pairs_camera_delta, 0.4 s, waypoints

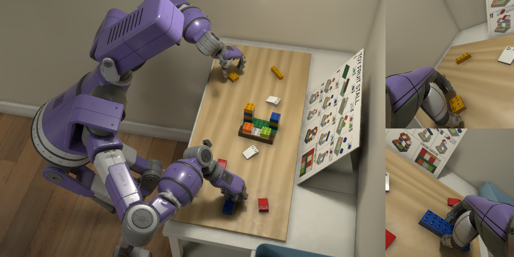R 130 219 1682, 6 62 78, 94 23 -25, 25, tips 15 27 124, 25 67 125, 6 67 125, -10 43 56. L 157 -224 1996, 5 61 79, -79 50 -34, 55, tips 15 -12 124, 23 -81 126, 7 -81 125, -10 -40 66. Base. Camera 1498, -5 -61 -79

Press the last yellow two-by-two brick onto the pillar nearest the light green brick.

R: rotation rx=+0.0 ry=-0.4 rz=+0.2 grip=-14 thumb thumb_x=+4 thumb_y=+33 thumb_z=-14 index index_x=-3 index_y=-19 index_z=-6 middle middle_x=-1 middle_y=-18 middle_z=-7 ring ring_x=+0 ring_y=-1 ring_z=+0 | L: position x=+3 y=+13 z=+15 rotation rx=+0.0 ry=+0.1 rz=+0.1 grip=-25 thumb thumb_x=+0 thumb_y=-14 thumb_z=+0 index index_x=+0 index_y=+14 index_z=+0 middle middle_x=+0 middle_y=+14 middle_z=+0 ring ring_x=+0 ring_y=+0 ring_z=+0 | base forward=-1 left=+0 turn_left=+0.0
